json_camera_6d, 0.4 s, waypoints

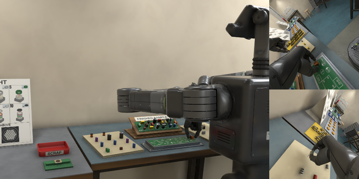R 430 156 1606, -6 98 19, 86 -4 50, 5, tips 16 33 124, 17 60 125, 6 45 63, -10 43 56, -22 42 51. L 275 219 1394, -5 98 21, -98 0 -22, 11, tips 15 -29 124, 15 -65 126, 6 -43 72, -10 -39 63, -21 -40 58. Camera 1301, 6 -98 -19
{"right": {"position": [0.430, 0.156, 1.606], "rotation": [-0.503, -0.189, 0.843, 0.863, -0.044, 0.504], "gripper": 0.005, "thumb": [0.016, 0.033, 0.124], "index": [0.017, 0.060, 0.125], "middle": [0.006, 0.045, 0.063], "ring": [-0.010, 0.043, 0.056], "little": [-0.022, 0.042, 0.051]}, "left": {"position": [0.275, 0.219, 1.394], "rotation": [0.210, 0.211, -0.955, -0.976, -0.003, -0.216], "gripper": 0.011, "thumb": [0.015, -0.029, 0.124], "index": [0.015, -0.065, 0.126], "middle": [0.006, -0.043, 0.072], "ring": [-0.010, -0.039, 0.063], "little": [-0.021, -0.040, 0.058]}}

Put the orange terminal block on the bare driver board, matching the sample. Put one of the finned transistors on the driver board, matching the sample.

{"right": {"position": [0.430, 0.156, 1.605], "rotation": [-0.503, -0.189, 0.844, 0.863, -0.045, 0.504], "gripper": 0.000, "thumb": [0.018, 0.049, 0.119], "index": [0.018, 0.046, 0.120], "middle": [0.006, 0.045, 0.063], "ring": [-0.011, 0.043, 0.055], "little": [-0.021, 0.041, 0.051]}, "left": {"position": [0.277, 0.183, 1.387], "rotation": [0.210, 0.211, -0.955, -0.976, -0.003, -0.216], "gripper": 0.010, "thumb": [0.016, -0.028, 0.124], "index": [0.015, -0.066, 0.126], "middle": [0.006, -0.043, 0.073], "ring": [-0.010, -0.041, 0.066], "little": [-0.021, -0.040, 0.059]}}
